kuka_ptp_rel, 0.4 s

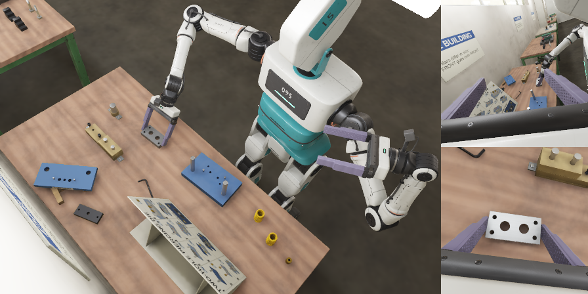R joints 82 76 -107 112 -123 42 41, 503 -352 20, 52 10 -85, 19 -98 0, 112. L joints 30 54 51 130 -53 91 -8, 282 251 491, 51 -85 -15, -85 -47 -22, 128. Torso joints 399. Base. Camera 889 434 1283, -39 -38 -84, -77 63 7

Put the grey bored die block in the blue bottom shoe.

R: PTP_REL {A1 0.78, A2 0.58, A3 0.63, A4 0.65, A5 1.08, A6 0.95, A7 -0.94}
R: GRIP(101.5)
L: PTP_REL {A1 -0.01, A2 -0.06, A3 0.19, A4 -0.01, A5 0.09, A6 0.12, A7 0.03}
